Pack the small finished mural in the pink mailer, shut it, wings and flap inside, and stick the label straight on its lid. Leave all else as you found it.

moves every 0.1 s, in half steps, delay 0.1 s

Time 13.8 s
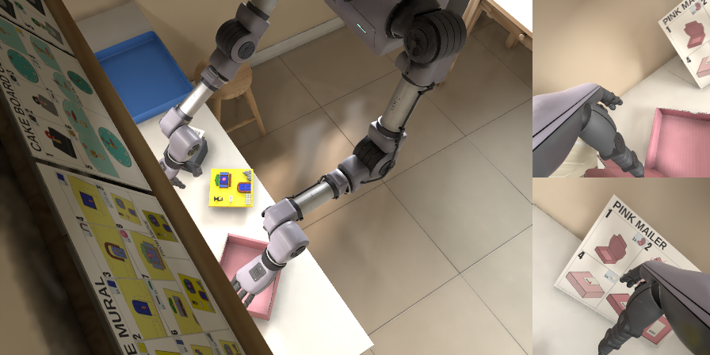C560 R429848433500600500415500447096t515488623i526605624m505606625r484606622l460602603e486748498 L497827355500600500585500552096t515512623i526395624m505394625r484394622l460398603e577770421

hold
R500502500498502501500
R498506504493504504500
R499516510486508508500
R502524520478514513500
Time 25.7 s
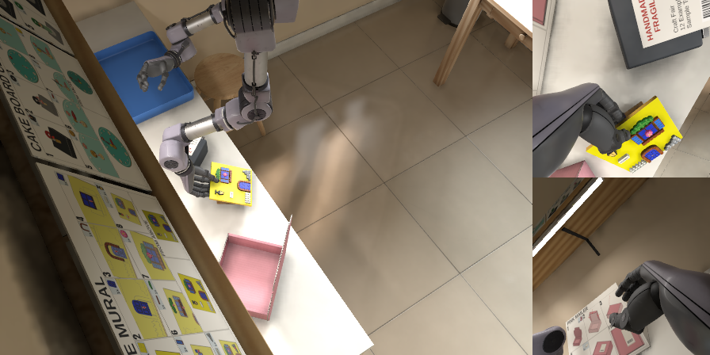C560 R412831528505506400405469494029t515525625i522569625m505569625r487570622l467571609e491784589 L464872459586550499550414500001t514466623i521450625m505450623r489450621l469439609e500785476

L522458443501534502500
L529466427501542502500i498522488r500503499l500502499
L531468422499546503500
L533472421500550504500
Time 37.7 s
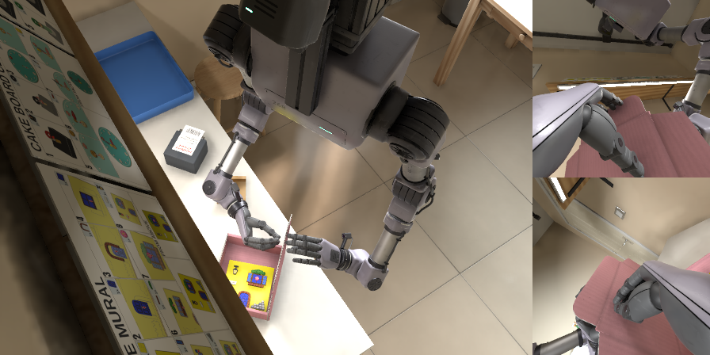C560 R515833390595494470470509405000t514543623i521553625m505552625r489551622l471552609e505779478 L526832385402512516515598515096t515512623i526396625m505394626r484393622l460398603e602780405

L473502509502498503500
R502500499 L478502506500500500500
R503500498 L481500504499502494500
R505500497 L483500503497502488500
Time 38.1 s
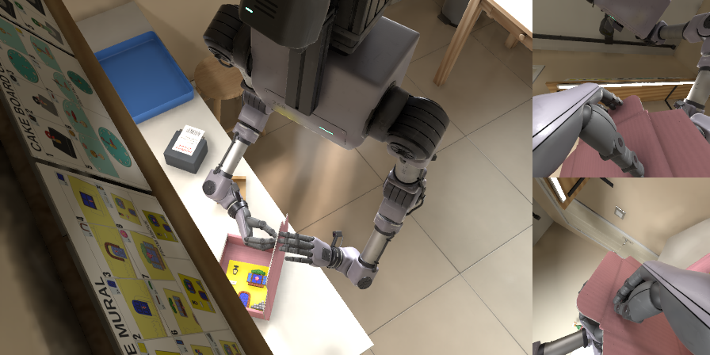C560 R515833390595494470470509405000t514544623i521553625m505552625r489551622l471552609e505779478 L520832387402510515512598516096t515513623i526396625m505393625r484393622l460398603e596782404

R508500498t502517493i499490496m500495497 L486500504495502484500
Rt505532483i498481491m500491495 L484502505494502482500i500498499
R509500499t507539477i498477489m500489494 L481504504495502480500t501500500i500498499m500501500
Ri498477489 L481508504495502480500t501500500
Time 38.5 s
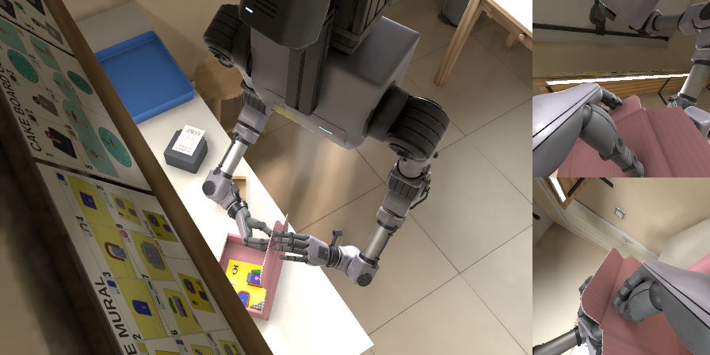C560 R514833390595494469470509405000t513547622i521552625m505552625r489551622l471552609e505779477 L518833387404522517524596513096t515512623i526396625m505393625r484393622l460398603e600780409

L483510503494502478500i500497499
R509502499i498477488 L486512504494504473500
R507504500t508531480i498478489 L490512503494504469500t501500500m500502501
R504508502t507531481i498479489m500489494 L494512501491506464500m500503501
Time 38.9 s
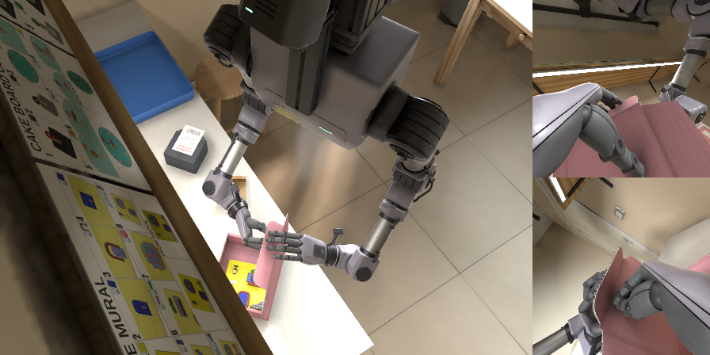C560 R514833390595493469470509405000t513550622i521552625m505553625r489551622l471552609e504779477 L516835387409538518540591509096t515512623i526393624m505392624r484393622l460398603e603778414

R499512503t508531480i498479489 L500510500489506458500r500501500
R499516503t506526485i499483491m500491495 L505506497489506453500m500504501r500502500
R499518503t505519489i499487494m500493496 L508504498489508449500t499500500i500501500m500505501r500503501
R497520502t503511494i499491497m500495498 L509502495488508447500m500506502
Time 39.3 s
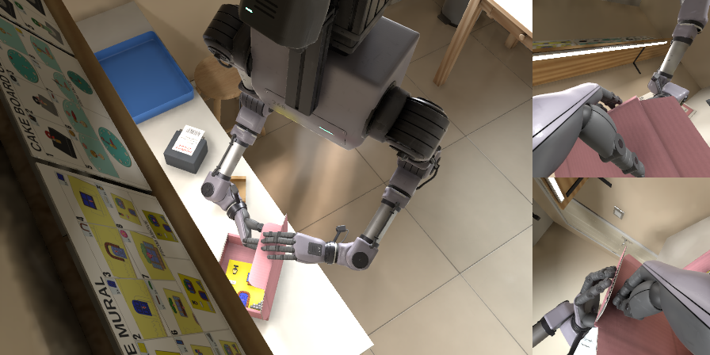C560 R514836390595493469470509405000t513550622i521552625m505553626r489551622l471552609e503780476 L517837387426565518566575500096t516512623i526393624m505391624r484391621l460398603e606774423

R495522503500500500500t502503498i500496499m500497500 L510502494489506449500r500504501
R497522502t501496500i500499500m500499500 L511502496490504459500m500506502r500505501
R496518500 L510502497495502475500m500506501
R497514499t500499499m500501500 L508490498498500489500
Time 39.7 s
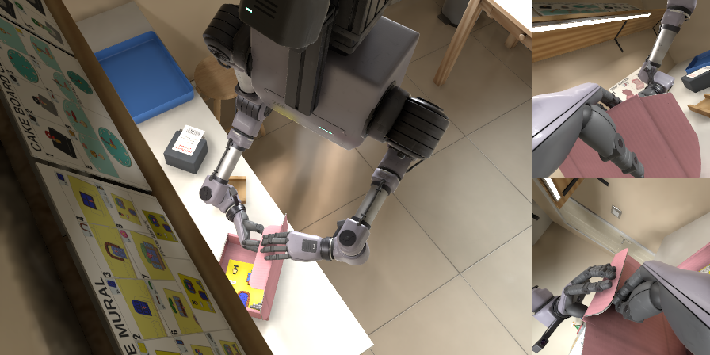C560 R513841390595493469470509405000t513545622i521553626m505553626r489551622l471552609e500781473 L520837386449585515585552492096t515512623i526396625m505393626r484393621l460398603e600770434

R498512501i500499500m500501500 L506474499500500500500r500503501
R500508500 L512464500505498516500i500496499
R498506501 L524466498509496536500r500501501
R498506504500498500500m500499500 L539470496522486543500i500497499m500502500r500498500
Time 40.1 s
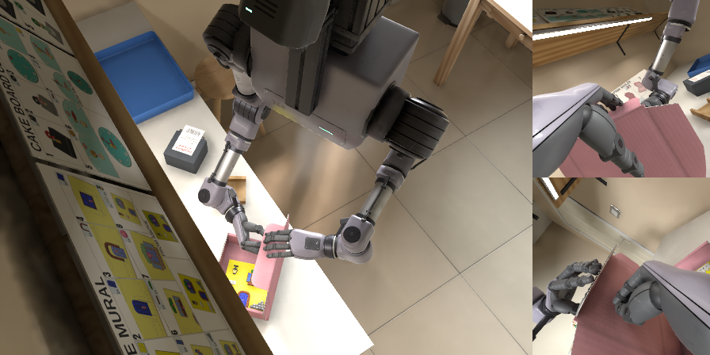C560 R512843391595493469470509405000t513544622i521553626m505554626r489551622l471552609e498782471 L521831386444581516581558494096t515512623i526397625m505396626r484396622l460398603e603769435

R493506511498494501500t501501500 L547474493541474531500
R505504520496486505500 L543484498557468518500m500497499
R528502528493480504500 L538496498566466510500m500496500
R536500523492482502500 L539508500570466505500m500497500
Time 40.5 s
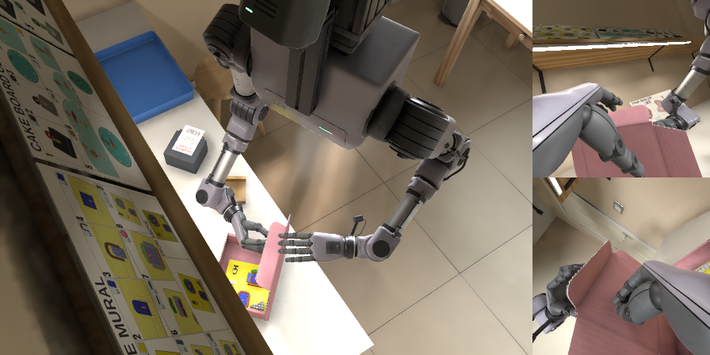C560 R513844394597495476477506403000t513544622i521553626m505553626r489551622l471552609e496782471 L529826385425561526566569529096t515512623i526395625m505396626r484394622l460398603e622765424

R521500513497490502500t501502500i500498500m500499500 L533518501571466503500
L522530506568466502500
R498500501500498500500m500498499 L515540510568464502500
L505544513568466502500
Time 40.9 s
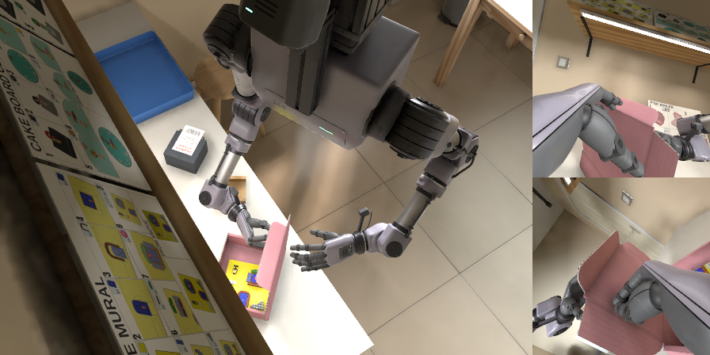C560 R517844397598495483483504402000t513544623i521552626m505553626r489551622l471552609e497782470 L535830386416543533551542575096t515512623i526395625m505394626r484394622l460398603e626762425

L497550515570466505500
R500500500 L484554521569466506500
L471554526567468507500
L469542523552476507500
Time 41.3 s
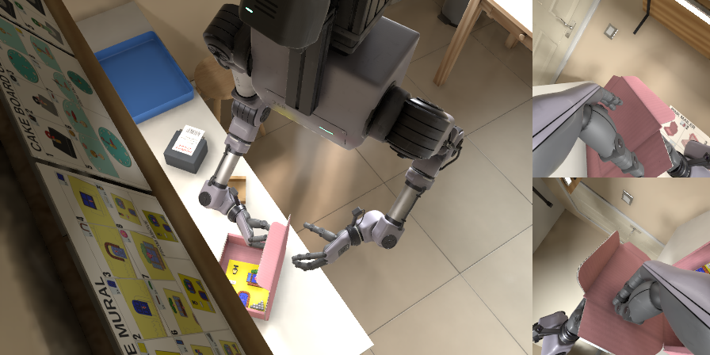C560 R517844397598495483483503401000t513543623i521552626m505553626r489551622l471552609e497783469 L533840390407523527528497596096t515512623i526395625m505394626r484394622l460398603e619764430

L484520512523488503500
Rm500498499 L498504501504498500500
hold
hold
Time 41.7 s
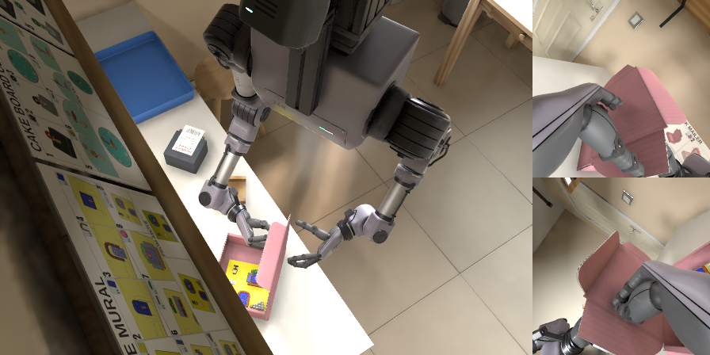C560 R517844397598495483483503401000t513543623i521552626m505552626r489551622l471552609e497783469 L530844392404515523520481596096t515512623i526395625m505394626r484394622l460398603e612766433

hold
R505500497500502500500 L491500501499502498500
R510500497 L480500502498502497500
R511500496500502500500 L479500503498498497500
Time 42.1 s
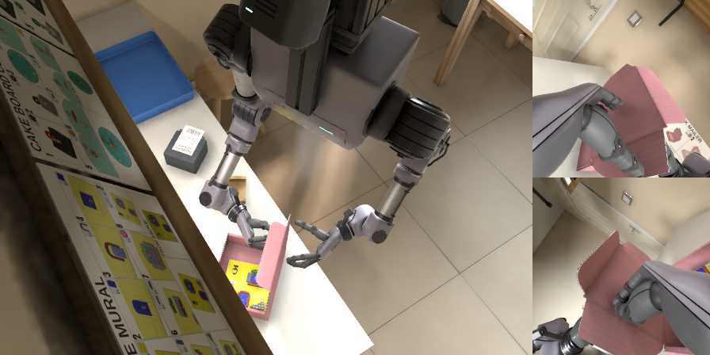C560 R518844396598495482483504402000t513543623i521552626m505552626r489551622l471552609e497783469 L528844392404517524521482596096t515512623i526395625m505394626r484394622l460398603e612766434

R510500497 L481500504501496497500
R508500498t500502499i500500499 L486498504501494497500
R506500499 L487498505499490498500
R508500498 L487500505499484498500
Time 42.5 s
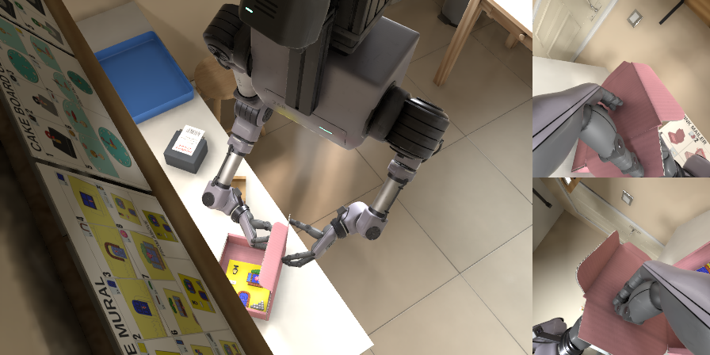C560 R519844395598495482482503402000t513543623i521551626m505551625r489551622l471552609e499782469 L525844393404519520517481597096t514513623i526395625m505394626r484394622l460398603e609765436

R511500498 L489500504500482500500t501499500
R512500497 L489500502498482501500t502499500
R513500499i500502501 L488500500498484501500i500498499
R513500499 L487500498501486502500
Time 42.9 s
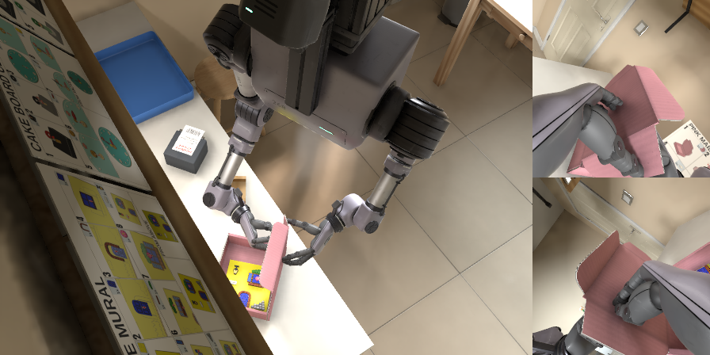C560 R520844395598495482482503402000t513542623i521550625m505550624r489551622l471552609e499782469 L524844393402519508505482598096t515513622i526396625m505394626r484394622l460398603e606765439

R513500499t501503499m500500501 L489500497501486502500
L489500497500490500500t502499501i500497499
L491500496
R507500500 L497500499500504500500i500497499
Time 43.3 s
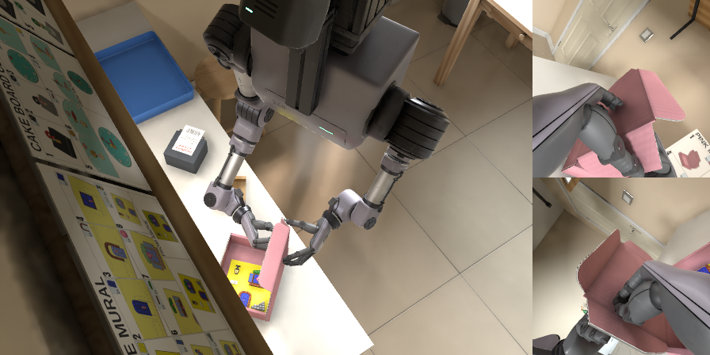C560 R520844395598495482482503402000t513543622i521552626m505552626r489551622l471552609e500782469 L523844392402519501497481598096t515514622i526395625m505394626r484394622l460398603e604765441

R501500502 L505500501498510501500
R495500503 L514500504500512500500t502497501m500501500
R485500502500500500500 L521498500500514500500
R469500495500502500500m500499499 L531498482497516499500i500501501
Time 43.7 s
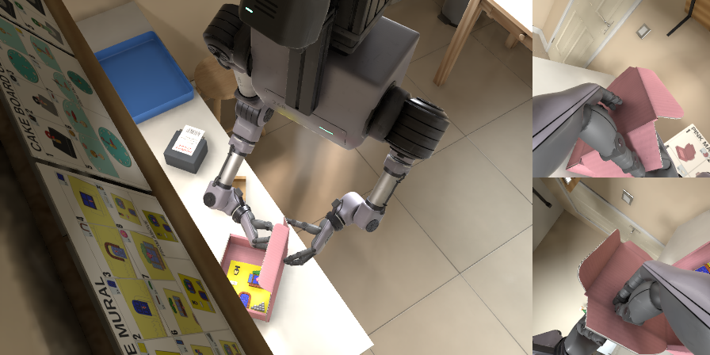C560 R520844395598495482482504402000t513543622i521552626m505552626r489551622l471552609e499782469 L525844393402519508504482598096t516512623i526393624m505394626r484394622l460398603e606765440

R454500480498504501500 L537500456493514500500t499499500
R444500447493510504500 L522500418489514502500t498501500
R443500413490518506500 L498500390486514504500
R457496393485524506500 L478498374486512504500
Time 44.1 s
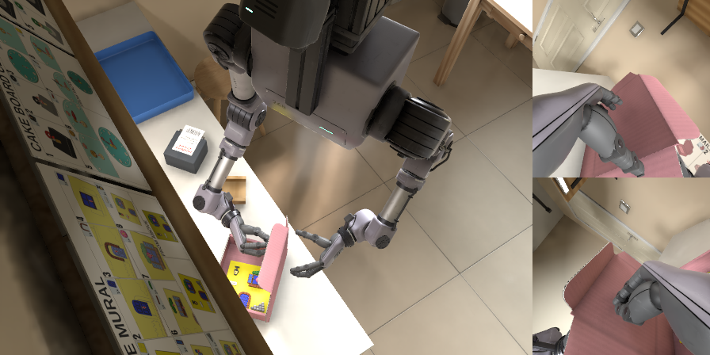C560 R510844388597496476476500403000t513543622i521552626m505552625r489550622l471552609e493784466 L530844381403519518515488598096t515511623i526394624m505394625r484394622l460398603e613767430

R476492387482530506500 L466496378486508504500t500501500
R497490388482532508500t500503499i500499499 L452494389486506504500
R507490397484532509500 L442494404488504503500
R507492436490522506500 L459494441
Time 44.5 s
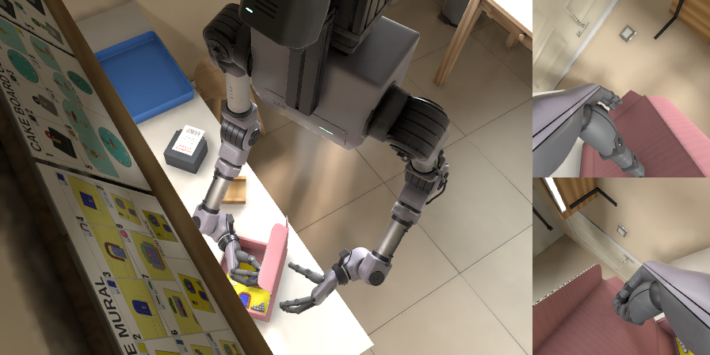C560 R505843366591496459459488410000t513543622i521551626m505552625r489550622l471552609e489785450 L523843359404518522522497598096t515513623i526394624m505394625r484394622l460398603e610776412

R504498479i500501500 L484498481
hold
hold
L499498498498500501500
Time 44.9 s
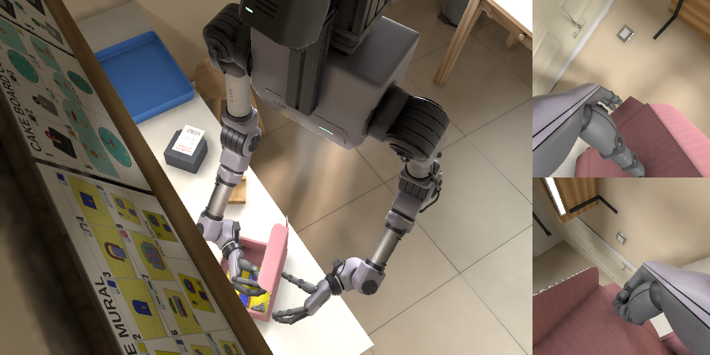C560 R506842357587497451451482415000t513542622i521550625m505552625r489550622l471552609e489784445 L518843351404518522522500597096t515512623i526394624m505394625r484394622l460398603e606779407

Rt501503499 L500500500
R506500499 L498500501
R515500494500502500500 L495500499501500502500
R520500491i500502500 L489500497501502502500
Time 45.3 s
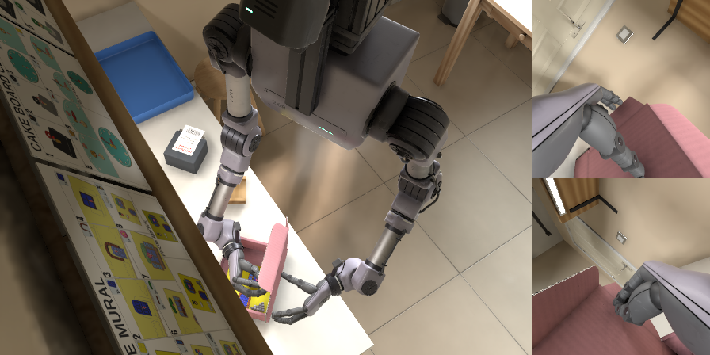C560 R507842357587497450451482415000t513542623i521550625m505552625r489551622l471552609e490784445 L518842351404517522522501597096t515512623i526394624m505394625r484394622l460398603e606779407

R518500492 L487502498500506500500
R512500493 L486500499500508500500
R505500497t500502499 L485500502499510498500
R504500500t501509497i500498499m500497499 L481498504498514497500
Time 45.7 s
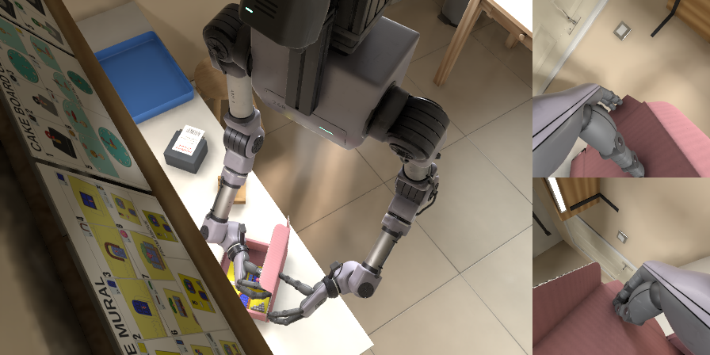C560 R510842355586497450450482415000t513543622i521550626m505552625r489550622l471552609e491784444 L515843351405517526527501596096t515513623i526394624m505394625r484394622l460398603e604780406

Rt503523489i499490495m500493497 L480498505500516496500i500501501
Rt505535478i499483490m500489494 L479498508500516496500
Rt507536477i499482489m500488493 L480500509499516498500t501500500
Rt508534479i499482489m500489494 L482500513499518498500
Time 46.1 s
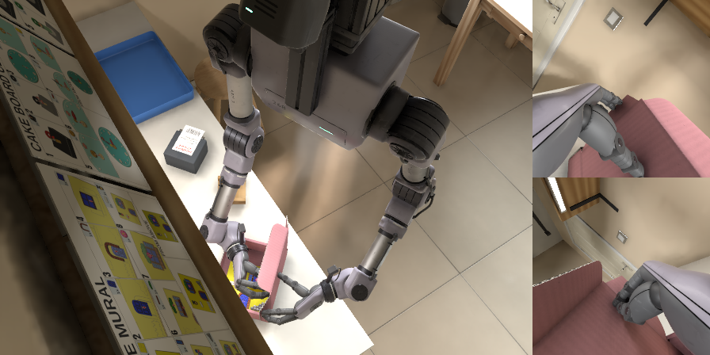C560 R509842356586497450450482415000t511548620i521548625m505553625r489550622l471552609e491784444 L513843352409520537538500593096t514513623i526394624m505394625r484394622l460398603e602780405

R508500498t508531481 L485500514499516498500i500501500
Ri499487493 L486500513500514500500
Rt509530481 L490500510500510500500
R507498496t509530481i499486492 L496500505500502500500i500498499
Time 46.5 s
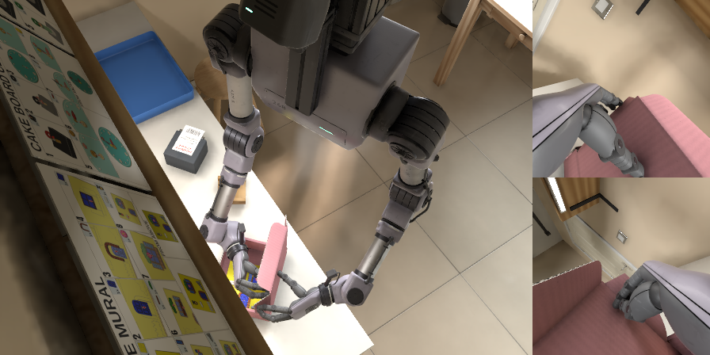C560 R509842356586497450450483415000t511551620i520545622m505555626r489550622l471552609e491784444 L511843354414521547548500588096t514512623i526397625m505394625r484394622l460398603e600781402

R505498497 L503500498501492502500t502499500
R501498497i499486492 L511500491501488502500i500496499
R496498500t508524486i499490495m500488495 L519500484502486503500t502498501
R493500520501500497500t506516491i499494498m500490496 L527502471497492502500i500497499
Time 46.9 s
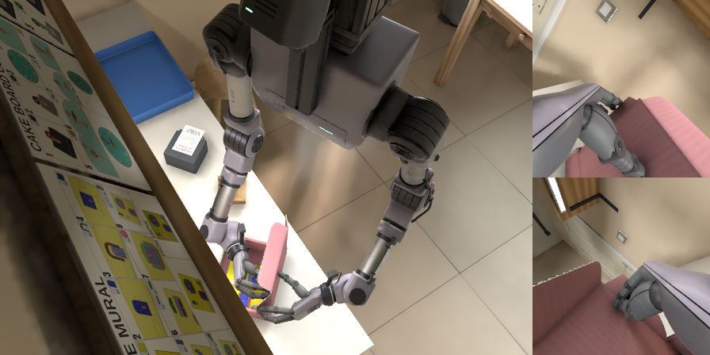C560 R509842356586497450450483415000t511552620i520545622m505556626r489551622l471552609e491784444 L513842352412520543543500590096t516512623i526396625m505394625r484394622l460398603e601781402

R493504548502496496500t505509495i500498500m500493497 L530502452491504496500t499500500
R497508578505490493500t503501499i500501501m500495498 L520500440479518487500i500499500
R504508602507486489500t502494501i500504502m500497500 L492498438464534477500
R509510620509484488500 L464498461453546474500
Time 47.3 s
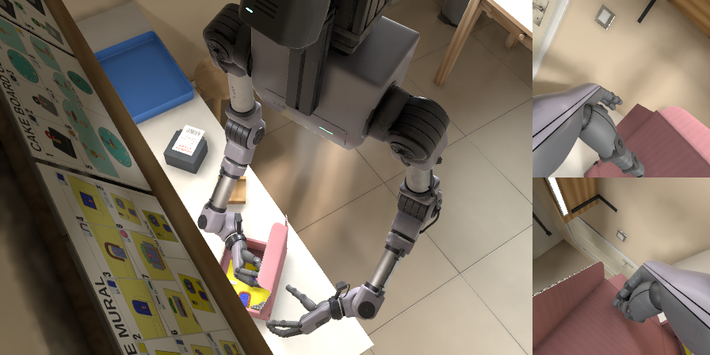C560 R509842368589494454453487412000t511549620i521549625m505556627r489551622l471552609e492784451 L518843342416530546550507586096t515512623i526394624m505394625r484394622l460398603e604781394

R511508623511484487500 L449500500452550477500
R515506625513482486500t502498500i500503501m500499499 L457502518462540483500
R517504624514482487500t502498500m500499499 L479502512482520492500
R524500618516482488500i500504501
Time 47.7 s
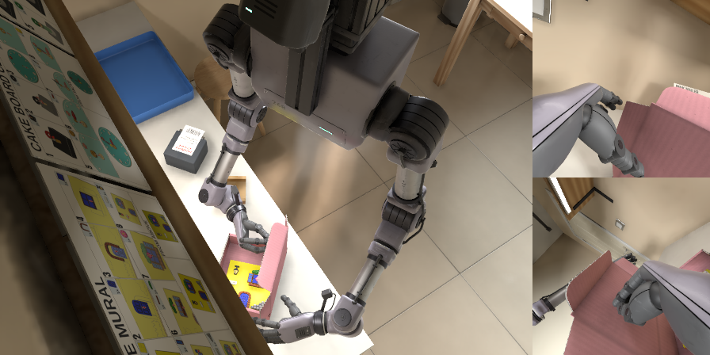C560 R511844395593490464464499407000t511546620i521549625m505554627r489550622l471552609e494783469 L509844341438556556575521562096t515512623i526394624m505394625r484394622l460398603e594783388

R531496614519480489500
R551490600524480486500t501499500
R582482573531480482500
R603472530537484483500m500499500
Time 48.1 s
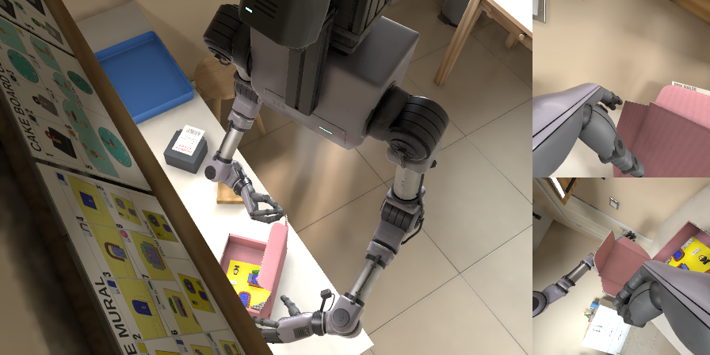C560 R521842419596486476479518404000t511544620i521550625m505554627r489550622l471552609e499778486 L509844341439556556576521562096t515512623i526394624m505394625r484394622l460398603e593783388

R607462489543490487500
R577466474538496490500m500498499
R536482482 L500500500
hold
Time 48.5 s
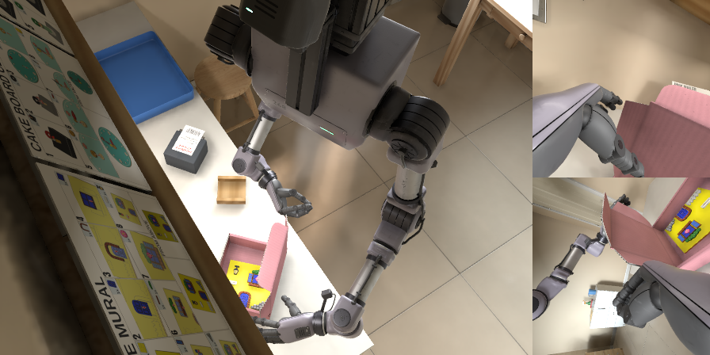C560 R540835418596482477487545412000t511544620i521550625m505553626r489550622l471552609e520768491 L510844341439556556576521562096t515512623i526394624m505394625r484394622l460398603e593783388

R498500501500498500500
Rt501500500
R500500500500500500500
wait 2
Rm500498499
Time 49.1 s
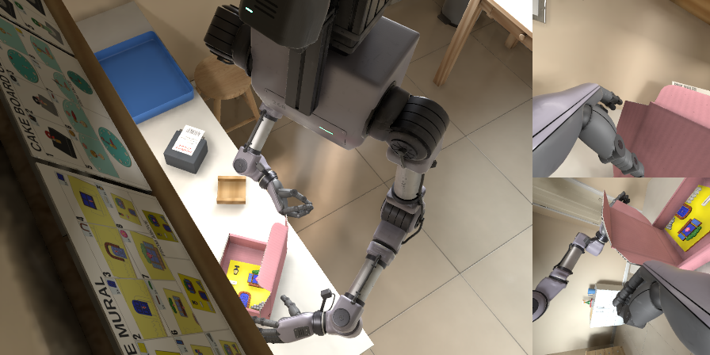C560 R540835418596483478488546412000t511543620i521550626m505553626r489550622l471552609e521768491 L510844341439556556576521562096t515512623i526394624m505394625r484394622l460398603e593783388

Ri500504501
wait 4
Rt501500500m500498499
hold
hold
hold
Rt501500500
hold
hold
R497500495 L502500511
R491502489500498500500 L503500521500498500500
R486502487500500500500 L501502525502498499500
R483502487500502500500 L494502522502500499500
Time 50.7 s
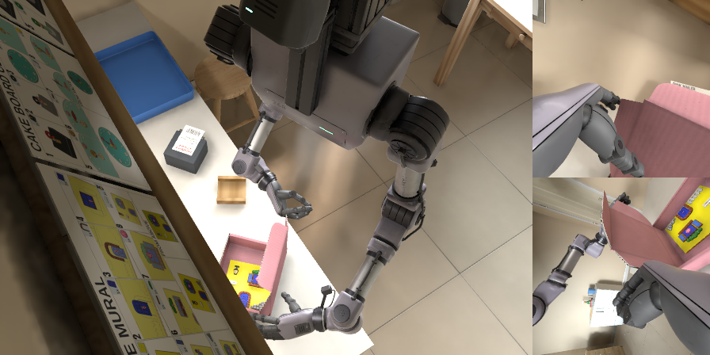C560 R539835416596483478488546412000t511543620i521550626m505553626r489550622l471552609e521768490 L510844344438556555575521562096t515512623i526394624m505394625r484394622l460398603e594783391

R478502485502506499500 L487502521500504500500
R473504486502510499500i500502500 L484504521500506500500
R471504482502514499500 L484504523502506499500i500502501
R472504479503514501500t501501500 L485504525502506499500
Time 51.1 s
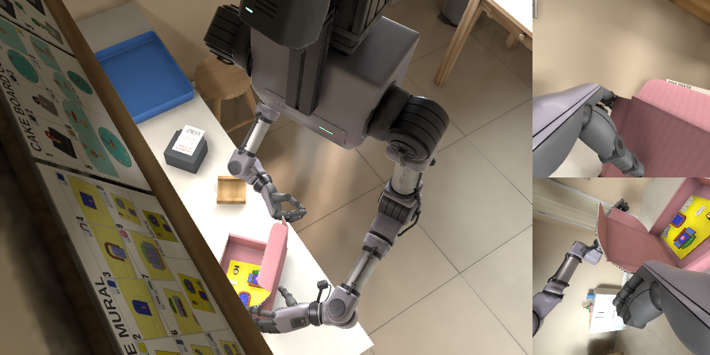C560 R534836413595482473484547413000t512543620i521550625m505552626r489550622l471552609e518770490 L507845349440556557577520561096t515512623i526392623m505394625r484394622l460398603e592784394

R474504476502512499500 L488506528500506500500i500504502
R476504475502512499500 L494506529500506500500i499506502
R479502473500512500500 L498506529502506499500
R485502474500512500500 L501506530502506499500i499506502
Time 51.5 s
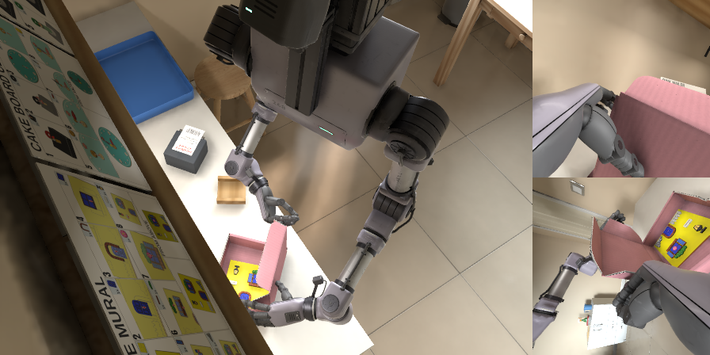C560 R528837408591483463475549416000t512543621i521549625m505552626r489550622l471552609e517770490 L505845353442556560579520558096t514513622i526392624m505394625r484394622l460398603e589784396

R489502477502510499500 L501506530500506500500
R492502482502510499500 L503506529500506500500t501499501i499505502
R492500482502510499500 L503506526502506499500t502498501i499506502
R495500487502508499500 L501504522
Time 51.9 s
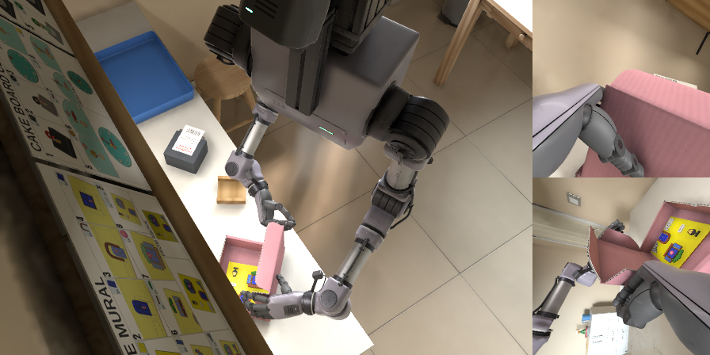C560 R526838404588483455469550419000t512542621i521549625m505551626r489550622l471552609e517771489 L505846359445555563582519554096t514513623i526394624m505394625r484394622l460398603e588784399

R498500492500504500500 L502502515500502500500
Lt501498500
Li500501500
Rt501501499
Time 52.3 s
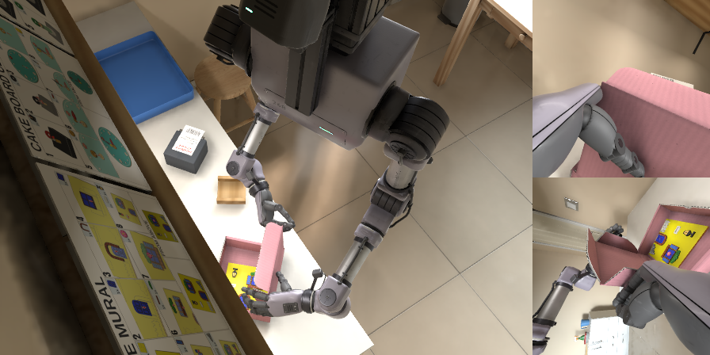C560 R526838404586483452466551421000t512542621i521549625m505550625r489550622l471552609e518770489 L505846360447555564583519553096t515512623i526397625m505394625r484394622l460398603e588784400

hold
Rm500502500
Li500503501
Lt500499500i500504501
Lt500498500i500505501
Lt500497500i499505501
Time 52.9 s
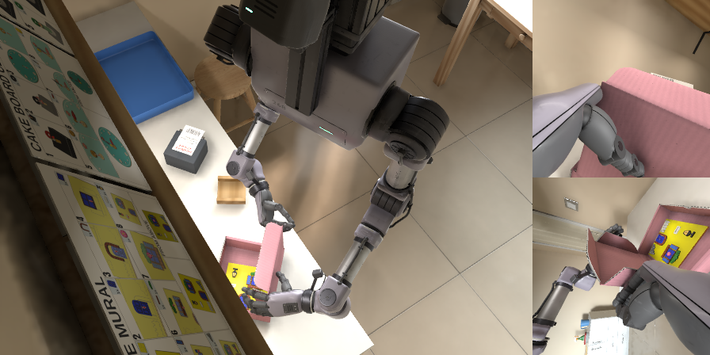C560 R526838404586483452466551421000t512541620i521549625m505550625r489550622l471552609e518770489 L505846360447555564583518553096t516511623i526398625m505394625r484394622l460398603e588784400

Li499506502
R496500493 L499506510t501496501
R492502493500498500500 L497508511500500500500i499506501
R487504494502498499500 L496508514
